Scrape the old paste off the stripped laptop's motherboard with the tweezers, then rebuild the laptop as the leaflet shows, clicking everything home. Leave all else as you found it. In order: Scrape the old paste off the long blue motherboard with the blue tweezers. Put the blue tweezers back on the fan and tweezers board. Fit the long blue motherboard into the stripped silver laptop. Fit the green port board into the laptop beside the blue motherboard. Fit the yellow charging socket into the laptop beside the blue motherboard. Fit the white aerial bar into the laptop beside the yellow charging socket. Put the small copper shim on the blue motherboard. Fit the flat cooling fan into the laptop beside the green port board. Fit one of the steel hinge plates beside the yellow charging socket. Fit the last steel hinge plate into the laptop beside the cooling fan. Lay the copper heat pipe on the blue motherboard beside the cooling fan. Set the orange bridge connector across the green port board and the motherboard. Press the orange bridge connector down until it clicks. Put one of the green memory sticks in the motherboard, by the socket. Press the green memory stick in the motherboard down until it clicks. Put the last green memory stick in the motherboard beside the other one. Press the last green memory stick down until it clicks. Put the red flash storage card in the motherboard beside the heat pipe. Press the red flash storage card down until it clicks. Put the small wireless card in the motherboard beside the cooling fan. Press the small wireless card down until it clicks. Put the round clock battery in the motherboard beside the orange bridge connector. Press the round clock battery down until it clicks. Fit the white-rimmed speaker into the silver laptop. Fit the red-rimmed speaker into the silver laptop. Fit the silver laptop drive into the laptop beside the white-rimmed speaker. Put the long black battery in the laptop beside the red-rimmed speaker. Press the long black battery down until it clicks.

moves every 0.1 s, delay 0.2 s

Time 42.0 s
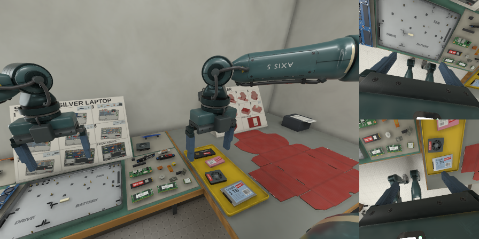C523 R520557336500600501591500542110e589496306 L419560330500600501591500542110e392516261 E475523

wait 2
R499500499500501501500
R498500498499504502500
R496499498498506504500
R494499497497509506500
R492499495497511508500e505500496
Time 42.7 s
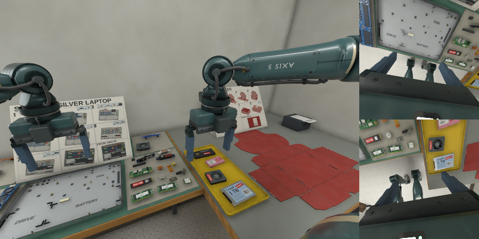C523 R519557335498600500592502539110e589496306 L419560331500600501591500542110e392516262 E475523

R490498494496514509500e506499494
R488496494494517510500e507501494
R487495494493519512500e508503494
R485493494491521513500e510504494
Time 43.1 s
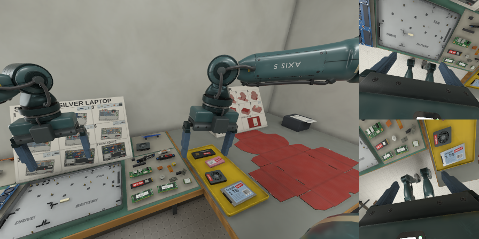C523 R516557333485599496597515521110e591497304 L419560331500600501591500542110e392516262 E475523

R484491493489523514500e510504494
R482489495487526515500e511505493
R481485496485528517500e512506492
R481481497482530518500e513507492
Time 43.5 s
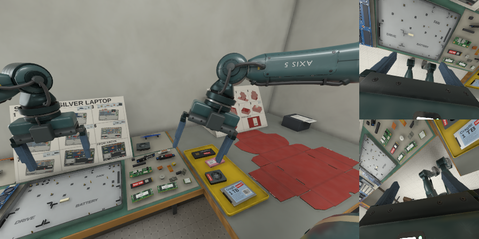C523 R508553331461591490591537480110e596498301 L419560331500600501591500542110e392516261 E475523

R481478499479531518500e513508493
R481475501476532519500e513509493
R483471504473533520500e514511492
R486468508469533522500e514511491
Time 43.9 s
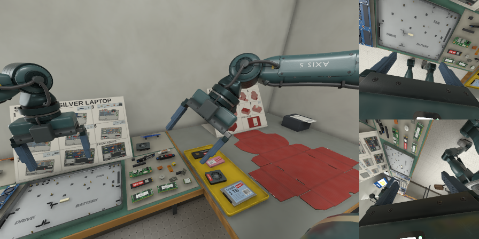C523 R501545330436576490564545437110e600501298 L419560331500600501591500542110e392516262 E475523

R488466512465532523500
R492464516462532523500
R497463519459531524500
R502464523456529526500
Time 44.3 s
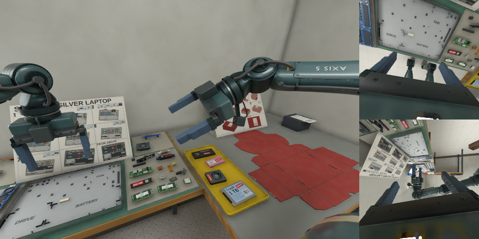C523 R495531334412547498512517402110e606505295 L419560330500600501591500542110e392516261 E475523

R506467527453528528500
R511471530450526529500
R517475532448523531500
R521481534447521532500
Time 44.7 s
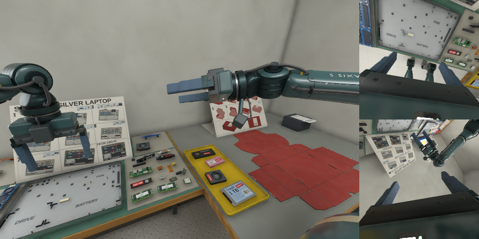C523 R496516344403514519477449417110e611511292 L419560330500600501591500542110e392516261 E475523

R524489534446520533500
R525497533445518534500
R527506532445516535500e506522501
R528515532444516537500e506522501
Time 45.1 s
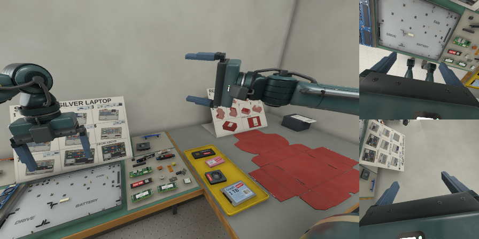C523 R506509359412493547500401486110e615518290 L419560331500600501591500542110e392516262 E475523

R531523531443519538500e505521501
R536531530443522538500e504518500
R540534527449523532500e504514498
R542531522458522522500e503509497
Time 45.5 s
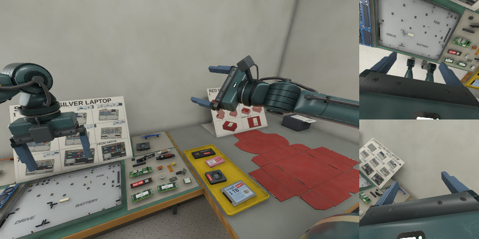C523 R519517372431499573556436553110e618528290 L419560330500600501591500542110e392516261 E475523

R541528514465520514500e503507496
R538529506469517510500e502506496
R533532499471514506500e503507496
R530537494472511501500e502507498
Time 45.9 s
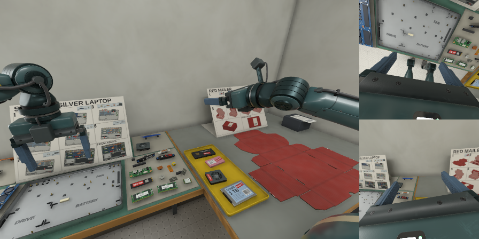C523 R536530380453528583586493551110e619532289 L419560330500600501591500542110e392516261 E475523

R529543490474508495500e502508499
R528547487477505491500e501509500
R527546486479505490500e501508500
R524544483478506492500e500507502
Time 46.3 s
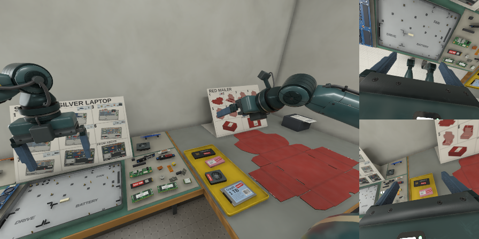C523 R549547377465560572593510536110e620535287 L419560331500600501591500542110e392516261 E475523

R522540481478507494500e500507503
R520535480478508495500e499506504
R518531479479509496500e499505505
R516527479481509496500e500506504
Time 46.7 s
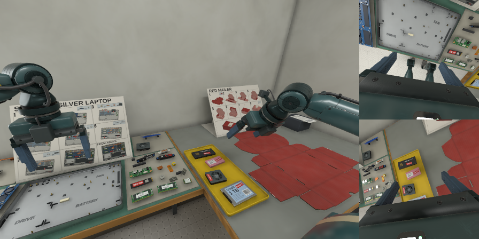C523 R559565369478583551596510524110e621538287 L419560330500600501591500542110e392516261 E475523

R514523479483508496500e500506504
R513519479483507496500e499504504
R512516480485506496500e499503504
R510513482487505496500e500503504
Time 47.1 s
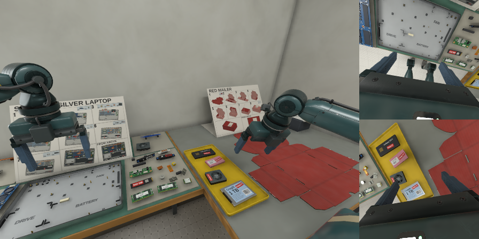C523 R566576360489595528599509509110e620540288 L419560330500600501591500542110e392516262 E475523

R509510484488505496500e499502504
R508507486490504496500e499502504
R506506488492503497500e500502503
R505505491493502497500e500501502
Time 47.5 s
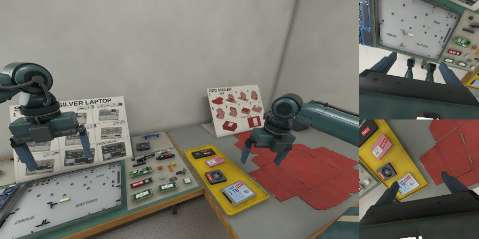C523 R570581352496599510600504500110e620541290 L419560331500600501591500542110e392516261 E475523

R504504493494502498500e500500502
R503502495496501499500e501501501
R502501497e501501500
Re501500500
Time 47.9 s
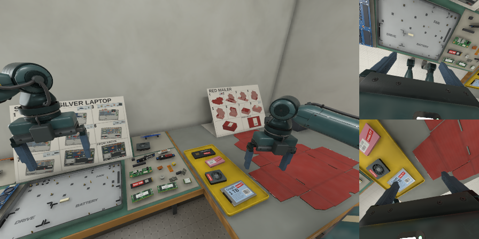C523 R573583348499600500600501496110e619542291 L419560331500600501591500542110e392516262 E475523

R500500499500500499500
hold
hold
hold
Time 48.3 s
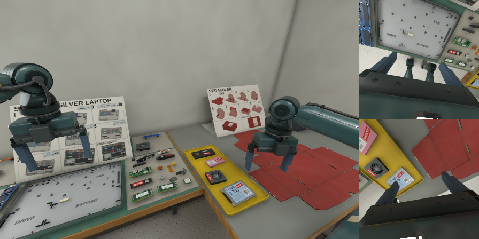C523 R573583348500600500600500496110e619542290 L419560331500600501591500542110e392516262 E475523

B506503506
B516509515
B527515527
B537521537
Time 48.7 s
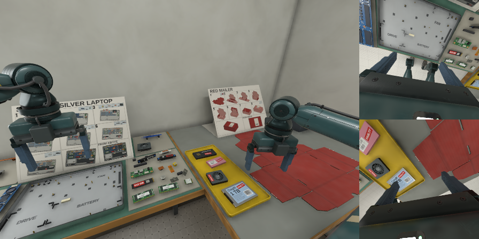C523 R572583348500600500600500496110e620542290 L419559331500600501591500542110e392516262 E475523

B545526545
B550530550
B554532554
B555533556
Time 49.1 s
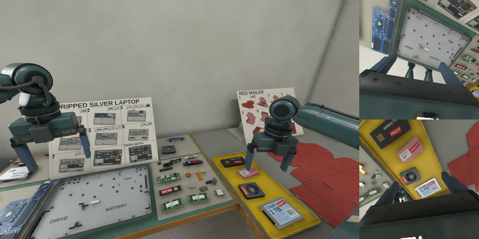C523 R573583348500600500600500496110e623542286 L419560330500600501591500542110e395516262 E475523

B554532555
B551530551
B545527546
B538522538
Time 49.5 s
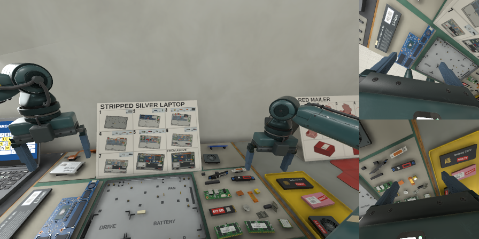C524 R573583348500600500600500496110e623542286 L419560330500600501591500542110e395516261 E475523

B528516529
B518510518
B507504508
hold
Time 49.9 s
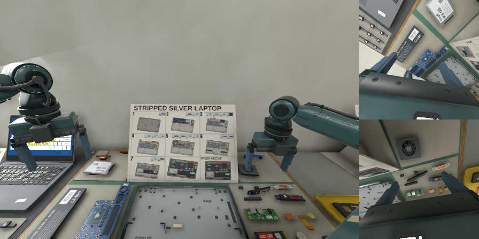C524 R573583348501600500600499496110e621542289 L419560330500600500591500542110e394516261 E475523

R501500500
hold
hold
hold
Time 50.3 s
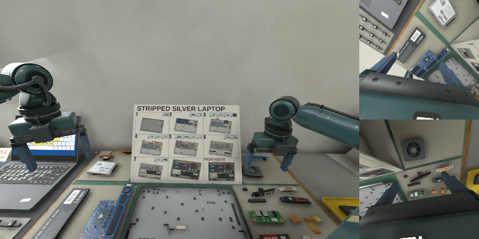C523 R573583348500600500600500496110e619542291 L419560330500600501591500542110e392516261 E475523

hold
E502509
E507532
E514561
E519580
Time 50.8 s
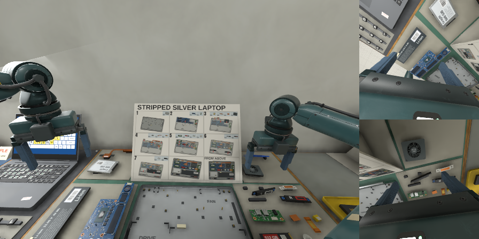C524 R573583348500600500600500496110e620542290 L420559331500600501591500542110e392516262 E475524

E519579
E513556
hold
hold
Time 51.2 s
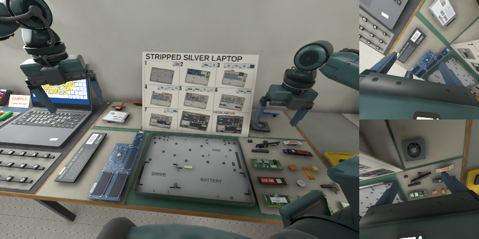C542 R582577345500600500599500489110e624536284 L427554340500600501594500535110e395510273 E479542

hold
hold
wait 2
R505503495498506501460 L504506494502504500460
R511507491496513501460 L508514488504509500460
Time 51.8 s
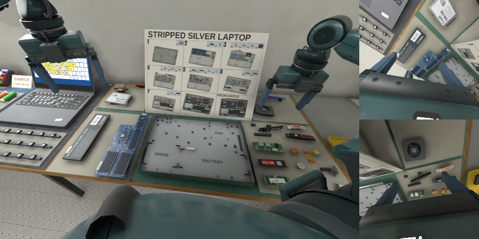C546 R583576345500600500599500487110e624535284 L429553342500600501594500534110e395509276 E480546

R516511492494523503460 L513524479508515500460
R519512497492531505460 L518532472510520500460
R518511511492535507460 L521536467511522500460
R515508526493535509460 L522537466512523499460
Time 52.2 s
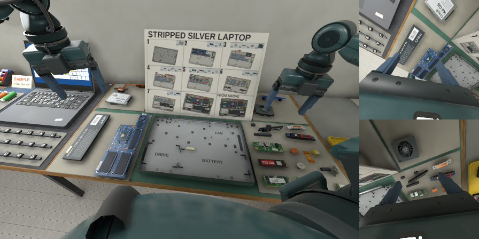C546 R587579342497600495595501469091e625535280 L432559337500600507598498521090e390511272 E480546

R512506536493535510460 L522536467511523499460
R511504542494535510462 L521533469510522500460e486514485
R510504544494535510500 L518527474508519500460
R510504545494535510500 L514522479507514499460
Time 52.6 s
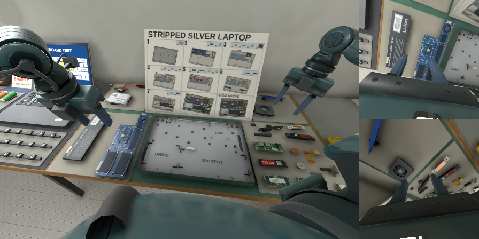C546 R594583351480597489566505425055e624535285 L441574323505597523599498488054e380519263 E480546

R510504544495534509500 L509515486505510499464
R510504541496531508500 L505509491502506500500
R508505535497526507500 L503504496501503500500
R506507527497520506500
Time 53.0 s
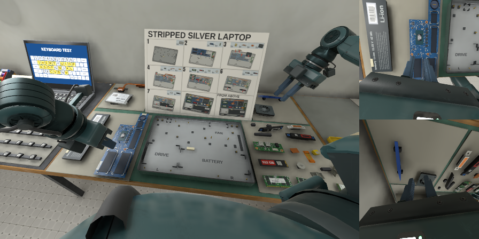C546 R599584370462592496519503402026e618537297 L447584314512594532594500466018e377523259 E480546

R504509516499512503500 L500500500
R502510507500505501500
R500507502
hold
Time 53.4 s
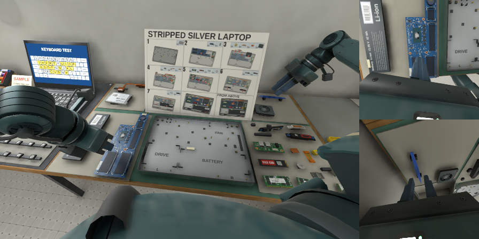C546 R602587381454589505489499401026e613539304 L448585313513594533593500463000e376524259 E480546

hold
hold
hold
hold
hold
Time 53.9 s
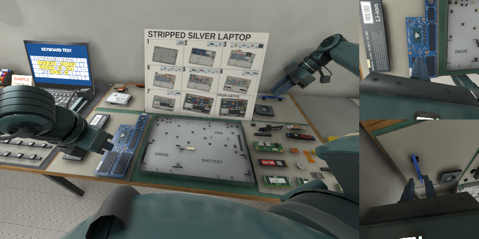C546 R602589382454589505488500401026e613539305 L448585313513594533593500463000e376524259 E480546

R500501498 L500509500
R500503497 L500518500
R500509498e502498499 L500519499499500500500
R499514500 L500514499
R498513501 L500511500
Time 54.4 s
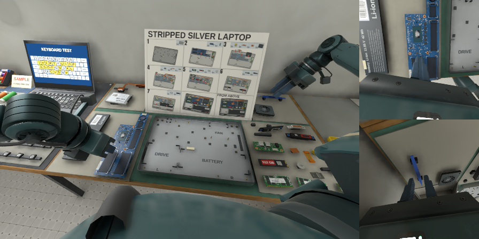C546 R602590381454589505488500401026e614539304 L448590313513594532593500463000e376526259 E480546

R497510500 L500509500
R497505500
hold
hold
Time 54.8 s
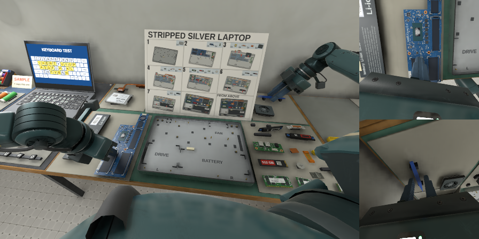C546 R601595381454589505488500401026e613540304 L448593313512594533593500463000e376528260 E480546

R500500500500500500475
hold
hold
hold
hold
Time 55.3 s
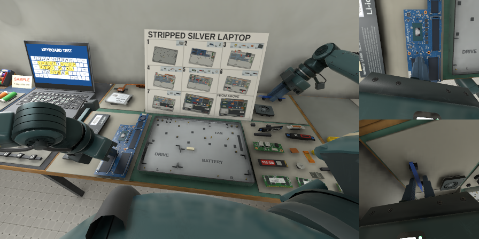C546 R600595381454589505488500401016e614540304 L448593313512594532593500463000e376528260 E480546

hold
R500499501
R500490501
R499480499
R498474488
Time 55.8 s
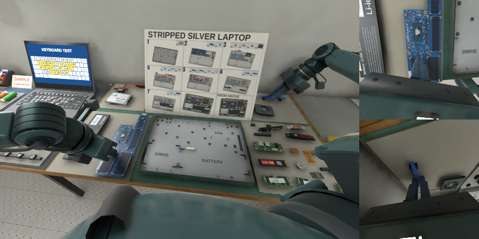C546 R601595381454589505488500401008e614540304 L448593313512594532593500463000e376528260 E480546

R497475474
R495484457
R493494444499499500500
R492500438
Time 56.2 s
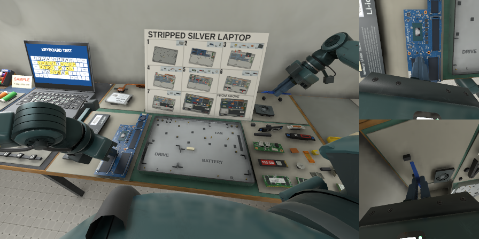C546 R600586376455589506488500401008e618537298 L448593313512594532593500463000e376528260 E480546

R490501439500498500500e516493442
R480501443502491497500e510497450
R468500452505483494500
R457499469508474490500
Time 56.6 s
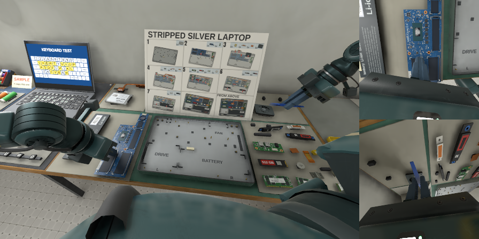C546 R596584351455589506489501401008e627534273 L448593313512594533593500463000e376528260 E480546

R450499485510468487500
R447498495512465486500
R448498498512465486500
R448498498512465486500
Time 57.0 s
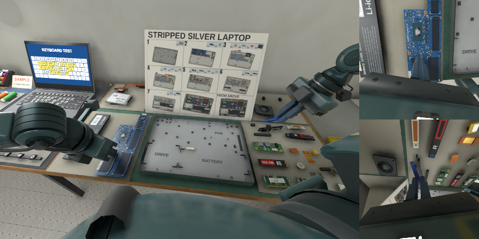C546 R580584337467594503525511404008e628533267 L448593313512594533593500463000e376528260 E480546

R448498499512465486500
R448497500512466486500
R448497500512466486500
R447497500513465487500e464504559
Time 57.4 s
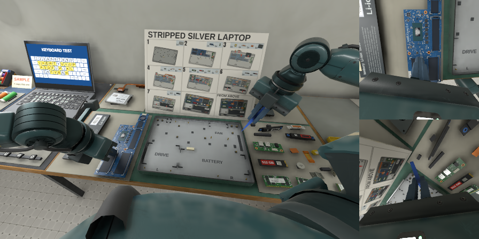C546 R557582336486599508572516433008e624535286 L448593313512594532593500463000e376528260 E480546

R445496501514465489500e458501554
R444496501514466494500e458499545
R443496501514466499500
R444496500513468505500
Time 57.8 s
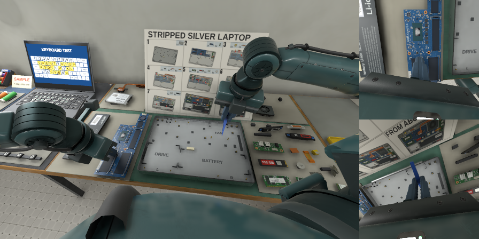C546 R534581337498597523598507480008e609537310 L448593313512594532593500463000e376528260 E480546

R446496500512470509500
R448496499512471511500
R449496499511471512500
R449495498511471512500
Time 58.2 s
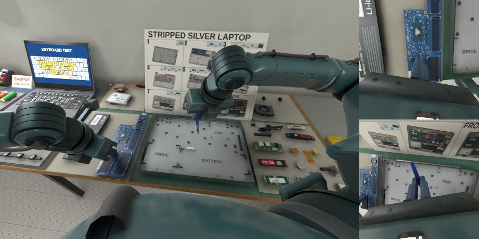C546 R510579337479591537595510529008e596538322 L448593313512594532593500463000e376528260 E480546

R449495498511471512500e488508506
R449494498511471512500e487506507
R450494497511472512500
R451495497511472512500
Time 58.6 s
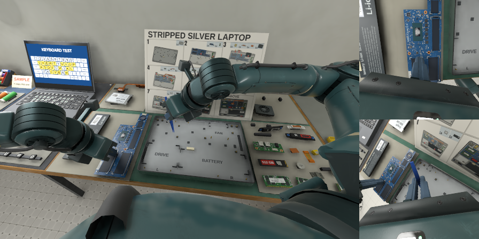C546 R488577336449578536572515568008e590542325 L448593313512594532593500463000e376529260 E480546

R451494497511471512500
R453495496510472512500
R457496496510475511500e478503508
R464501497508479509500
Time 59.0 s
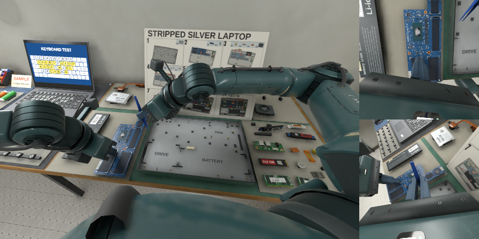C546 R466573334425563520534510594008e582545329 L448592313512594533593500463000e376528260 E480546

R473506499506484507500
R485511501503491505500
R495512501
hold
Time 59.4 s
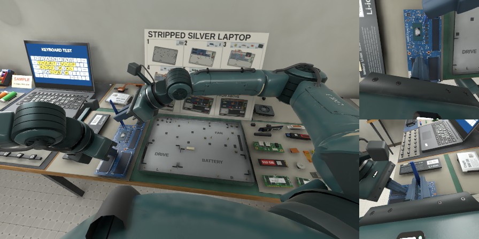C546 R451574331414552501501500600008e573547332 L448592313513594533593500463000e376528260 E480546

R500503501500500500500
hold
hold
R500500501
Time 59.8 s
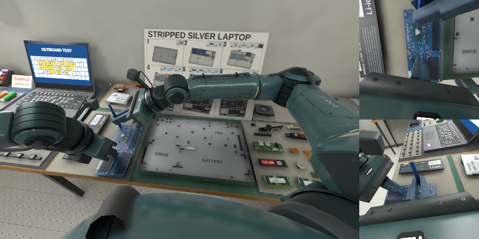C546 R449577331413550499498499600008e572549332 L448592313512594533593500463000e376528260 E480546

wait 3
R499505501500500499500
R499510501
R499510501
R500507501
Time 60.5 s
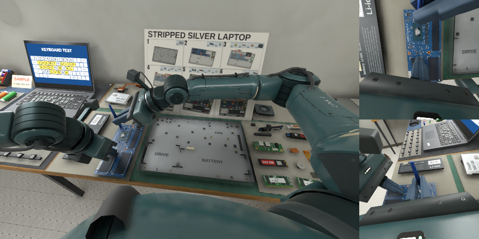C546 R449579332414551499498499600008e572549332 L448592313512594533593500463000e376528260 E480546

R500504500
hold
hold
R499503492
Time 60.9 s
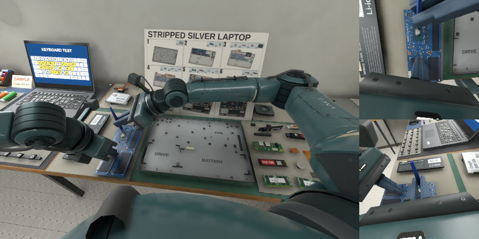C546 R449580332413550499498498600008e572551332 L448592313512594533593500463000e376528260 E480546

R497502486
R498502488
R499502496
R500502508
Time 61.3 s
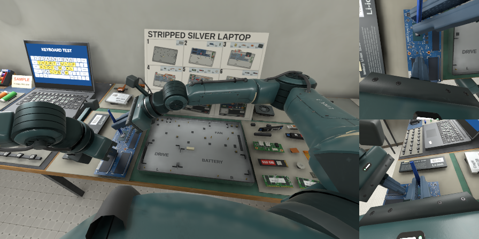C546 R448580328414550499498498600008e571552332 L448592313512594533593500463000e376528260 E480546

R501502515
R501502514
R501502505
R500502493
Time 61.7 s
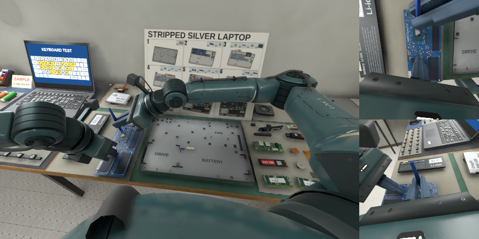C546 R449580332414550499498499600008e571551332 L448592313512594533593500463000e376528260 E480546

R499502485
R498502487
R499502496
R500502507
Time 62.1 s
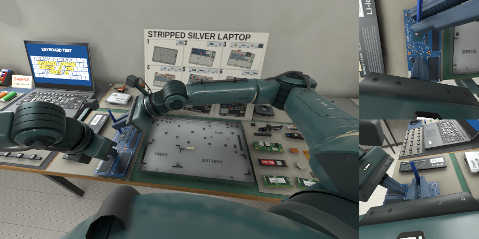C546 R449580329414550499498498600008e571552332 L448592313512594533593500463000e376528260 E480546

R501502515e501492501
R501502514
R500502505
R499502493
